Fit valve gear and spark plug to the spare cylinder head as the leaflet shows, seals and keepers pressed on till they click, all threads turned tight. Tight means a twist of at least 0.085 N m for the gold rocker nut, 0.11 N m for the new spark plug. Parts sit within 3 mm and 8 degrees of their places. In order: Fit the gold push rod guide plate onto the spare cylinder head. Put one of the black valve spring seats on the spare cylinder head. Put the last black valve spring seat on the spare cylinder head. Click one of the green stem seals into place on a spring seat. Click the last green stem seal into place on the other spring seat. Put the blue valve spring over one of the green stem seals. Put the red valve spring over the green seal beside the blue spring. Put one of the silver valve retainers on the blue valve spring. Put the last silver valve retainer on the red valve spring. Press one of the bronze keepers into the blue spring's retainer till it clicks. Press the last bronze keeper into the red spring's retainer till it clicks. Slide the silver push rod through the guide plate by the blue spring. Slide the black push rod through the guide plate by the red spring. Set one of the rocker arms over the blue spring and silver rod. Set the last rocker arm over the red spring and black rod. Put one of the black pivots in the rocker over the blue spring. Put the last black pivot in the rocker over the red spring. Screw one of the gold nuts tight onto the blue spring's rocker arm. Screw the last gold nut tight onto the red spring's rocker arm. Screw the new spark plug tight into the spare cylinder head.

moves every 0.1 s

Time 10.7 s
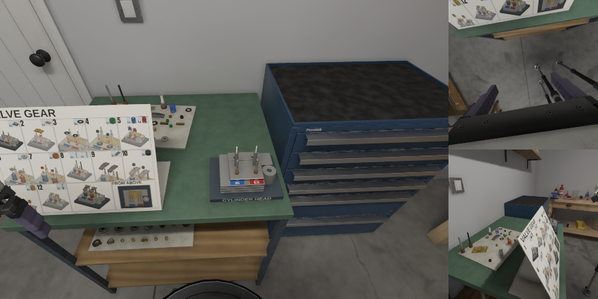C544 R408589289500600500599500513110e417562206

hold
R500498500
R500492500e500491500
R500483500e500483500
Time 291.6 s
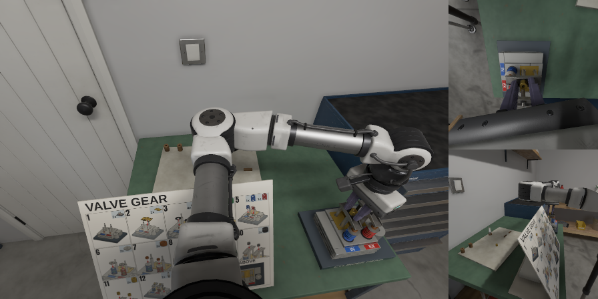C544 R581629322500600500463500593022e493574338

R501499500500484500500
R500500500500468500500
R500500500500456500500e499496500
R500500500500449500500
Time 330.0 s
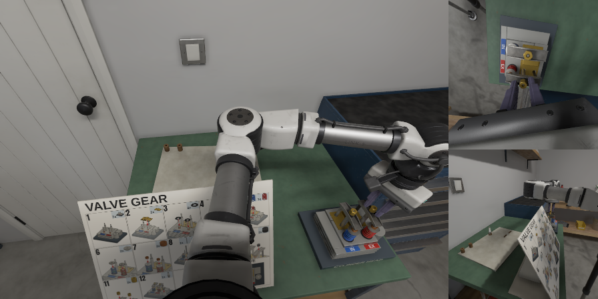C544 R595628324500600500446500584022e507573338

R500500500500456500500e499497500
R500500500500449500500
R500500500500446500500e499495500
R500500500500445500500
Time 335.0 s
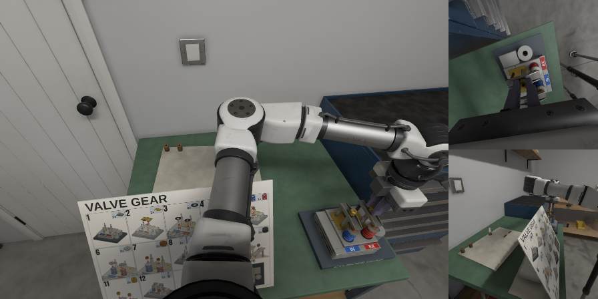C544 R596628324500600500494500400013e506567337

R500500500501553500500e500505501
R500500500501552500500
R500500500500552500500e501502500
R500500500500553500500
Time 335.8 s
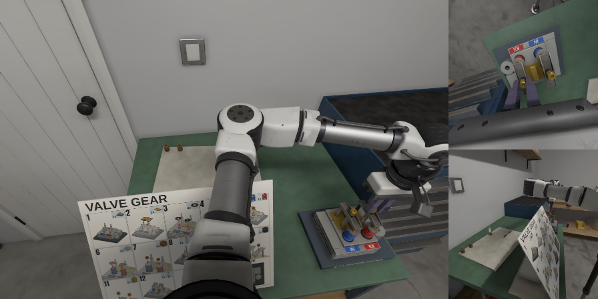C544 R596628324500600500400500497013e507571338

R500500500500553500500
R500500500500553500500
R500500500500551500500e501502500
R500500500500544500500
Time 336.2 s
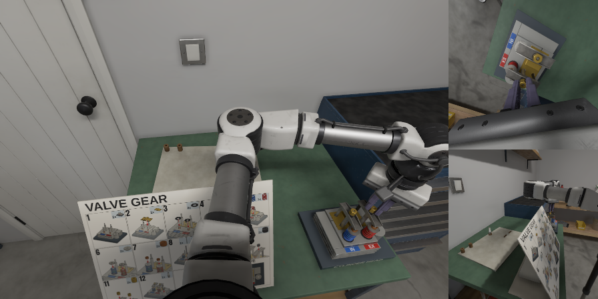C544 R596628324500600500434500575013e507573338

R500500500500534500510
R500500500501519500509
hold
hold
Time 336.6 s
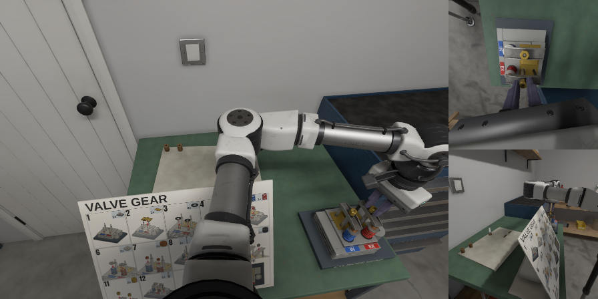C544 R596628324500600500461500592022e507574338

hold
hold
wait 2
R500500500500497500500
R500500500499484500500e499497500
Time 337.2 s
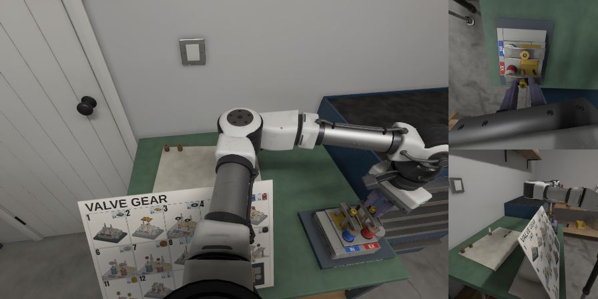C544 R596628324500600500459500591022e507574338

R500500500499469500500
R500500500500456500500
R500501500500449500500e499497500
R500500500500446500500
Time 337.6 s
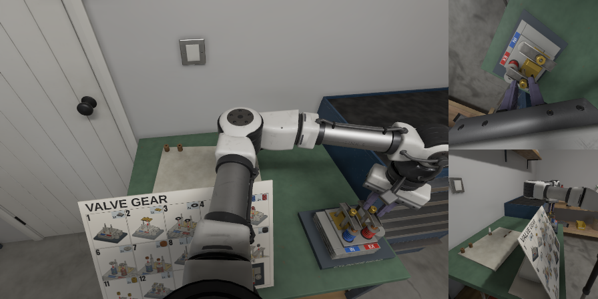C544 R596628324500600500415500552022e507573338

R500500500500445500500e501494499
R500500500500445500500
R500499500500445500500e498495500
R500499500500445499500
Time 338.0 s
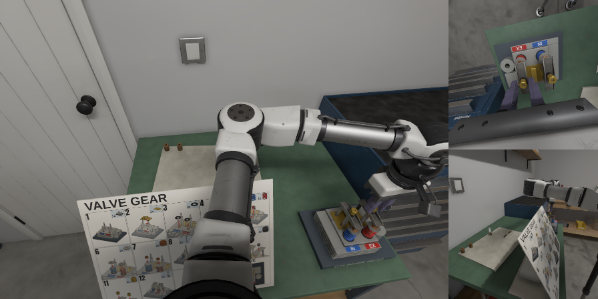C544 R596628324500600500404500473022e507570337

R500501500500445500500e499495500
R500501500500445500500
R500500500500445500500e500493499
R500500500500445500500
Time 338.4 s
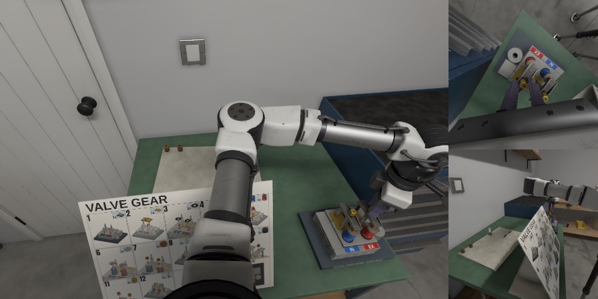C544 R595629324500600500455500411022e506569337

R500499500500445500500e501493499
R500499500500445499500
R500500500500445499500e500493499
R500501500500445500500
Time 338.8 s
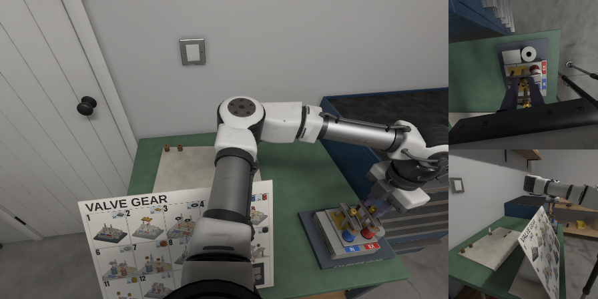C544 R595628324500600500535500406022e506566337

R500500500500445500500e501494499
R500500500499445499500e499493499
R500500500499445499500
R500500500500445500500e502491498
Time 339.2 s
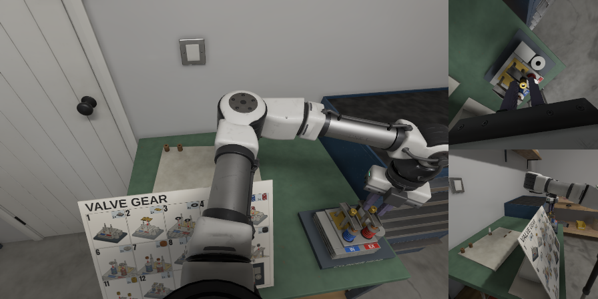C544 R595628324500600500593500462022e506563337

R500500500500445500500
R500499500500445500500e500490498
R500500500500445499500
R500500500500445499500e500490498
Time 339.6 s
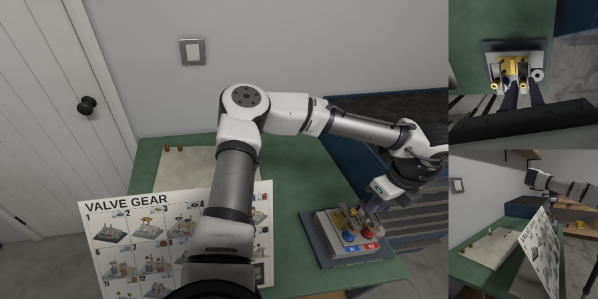C544 R596628324500600500591500542022e507559336

R500500500499449500500
R500499500500468500500
R500500500500488500500
hold
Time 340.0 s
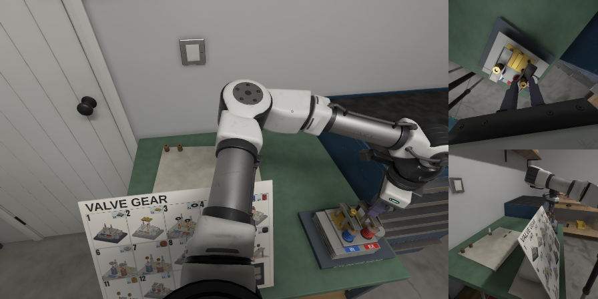C544 R595628324500600500560500580022e507557335

hold
R500500500500501500495
hold
hold
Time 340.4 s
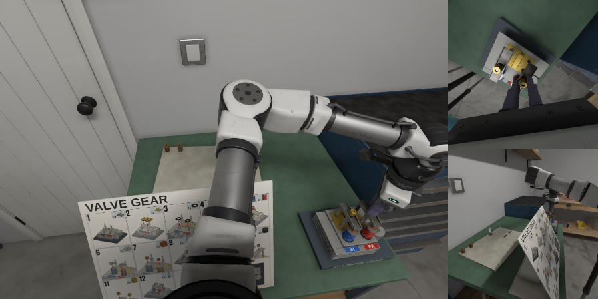C544 R595628324500600500560500580017e507557335

R500500500500500500495
hold
R500500500500500500496
hold
R500500500500500500496
R500500500500502500500
R500500500500515500500e499500500
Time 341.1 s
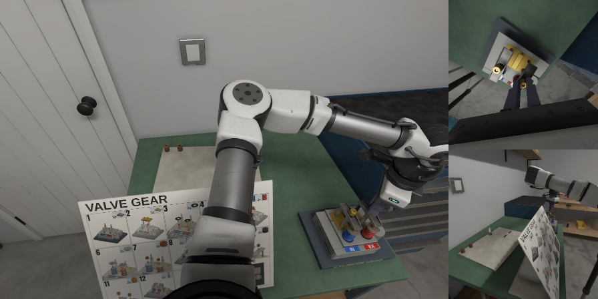C544 R595628324500600500561500579013e507557335

R500500500500530500500
R500500500500541500500
R500500500500548500500e499508502
R500500500500551500500
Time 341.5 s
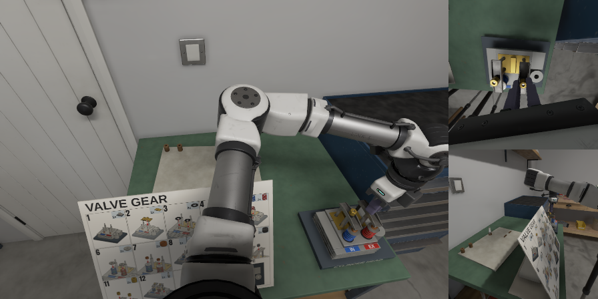C544 R595628324500600500594500534013e507560336

R500501500500552500500e501506501
R500501500500552500500
R500501500500552500500
R500501500500552500500e500506501
